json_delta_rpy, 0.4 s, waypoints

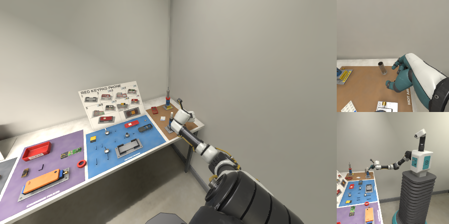R 469 -632 100, 62 -27 -74, -41 -91 -1, 25, tips 15 19 124, 15 75 125, 6 44 74, -10 40 66, -21 39 59. Base. Head -43 35. Camera 74 -67 638, 57 -56 -59, -69 -73 2

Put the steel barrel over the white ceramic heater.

{"arm": {"position": {"x": 5.4, "y": -54.1, "z": -34.4}, "rotation": {"roll": -0.8, "pitch": -0.3, "yaw": 2.9}, "thumb": {"thumb_x": 0.0, "thumb_y": -0.4, "thumb_z": 0.1}, "index": {"index_x": -0.3, "index_y": 0.1, "index_z": 0.0}, "middle": {"middle_x": 0.2, "middle_y": 0.0, "middle_z": -0.2}, "ring": {"ring_x": 0.0, "ring_y": 0.1, "ring_z": -0.4}, "little": {"little_x": -0.3, "little_y": 0.2, "little_z": -0.7}}}
